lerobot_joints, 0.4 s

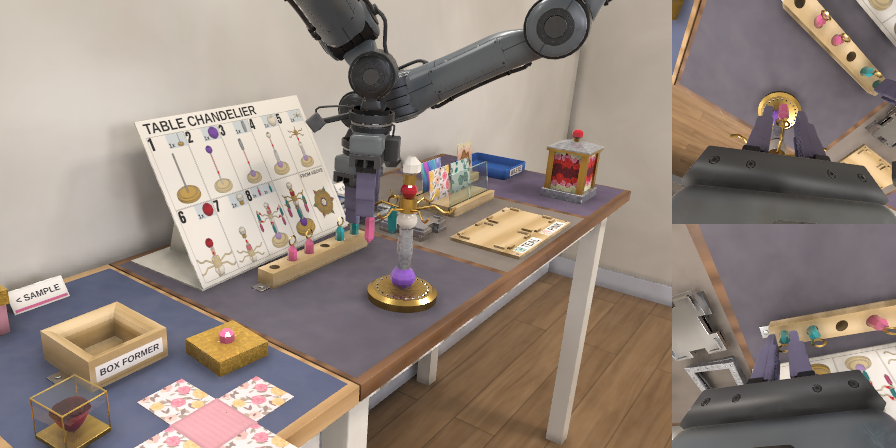R joints 18 -6 -14 50 2 -69 15, 485 -120 69, 0 0 -100, 3 100 0, 17. L joints 52 14 -96 81 -67 -34 -3, 356 34 156, 0 0 -100, 43 -90 0, 31. Torso joints 787. Base. Camera -203 854 483, 57 -75 -34, -79 -61 3
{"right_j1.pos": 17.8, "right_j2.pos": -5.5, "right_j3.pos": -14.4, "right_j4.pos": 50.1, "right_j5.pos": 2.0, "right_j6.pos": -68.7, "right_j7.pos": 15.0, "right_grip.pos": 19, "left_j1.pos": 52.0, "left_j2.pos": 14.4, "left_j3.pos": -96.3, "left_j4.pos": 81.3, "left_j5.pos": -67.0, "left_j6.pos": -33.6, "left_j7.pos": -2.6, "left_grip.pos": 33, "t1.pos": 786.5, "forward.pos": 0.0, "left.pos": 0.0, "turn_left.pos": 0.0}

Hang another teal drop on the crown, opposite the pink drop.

{"right_j1.pos": 11.1, "right_j2.pos": -3.5, "right_j3.pos": -15.6, "right_j4.pos": 68.0, "right_j5.pos": 1.9, "right_j6.pos": -79.6, "right_j7.pos": 14.0, "right_grip.pos": 10, "left_j1.pos": 55.0, "left_j2.pos": 15.5, "left_j3.pos": -94.9, "left_j4.pos": 80.5, "left_j5.pos": -69.0, "left_j6.pos": -30.6, "left_j7.pos": -0.1, "left_grip.pos": 33, "t1.pos": 785.5, "forward.pos": 0.0, "left.pos": -0.1, "turn_left.pos": 0.0}
